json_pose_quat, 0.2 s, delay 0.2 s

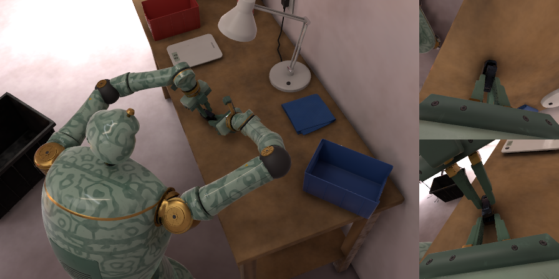R 612 -126 822, 25 77 -59, 95 -30 0, 24. L 624 -87 845, 10 -31 -95, 94 -29 19, 19. Camera -219 -623 2053, 49 31 -81, 43 -90 -9
{"right": {"position": [0.612, -0.126, 0.822], "rotation": [0.265, -0.720, -0.527, -0.364], "gripper": 0.024}, "left": {"position": [0.624, -0.087, 0.845], "rotation": [0.157, 0.800, 0.576, -0.051], "gripper": 0.019}}

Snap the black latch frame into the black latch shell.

{"right": {"rotation": [0.264, -0.720, -0.528, -0.365], "gripper": 0.018}, "left": {"position": [0.623, -0.086, 0.844], "rotation": [0.157, 0.800, 0.576, -0.052], "gripper": 0.000}}
